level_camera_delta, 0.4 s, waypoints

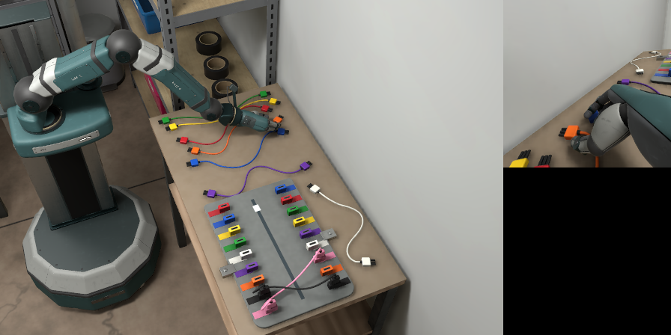R 67 1404 1404, 55 58 60, 74 0 -67, 24, tips 15 20 124, 15 74 125, 6 43 74. Base. Camera 1434, 0 76 65, 100 0 0

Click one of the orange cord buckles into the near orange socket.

R517519520497496502499t500500500i500500500m500500500 B500500500
